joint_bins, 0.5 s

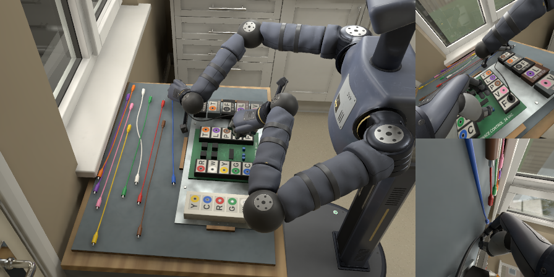R joints 87 18 -118 72 42 -103 60, 617 -285 22, -26 -81 -52, 95 -32 3, 0, tips 14 37 125, 15 60 127, 6 44 74, -10 40 65, -21 39 59. L joints 76 31 -79 137 47 -89 95, 389 -3 109, -4 -25 -97, -98 19 0, 22, tips 15 -28 125, 24 -66 125, 6 -66 125, -10 -40 66, -21 -40 59. Torso joints 632. Base. Camera 445 889 977, 5 -70 -71, -100 -8 1

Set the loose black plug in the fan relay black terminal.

136 132 131 139 130 120 126 0 128 133 126 129 122 125 128 128 124 128 128 125 128 128 125 128 129 128 131 127 127 130 61 128 128 128 128 128 128 128 128 128 128 128 128 128 128 128 128 128 128 128
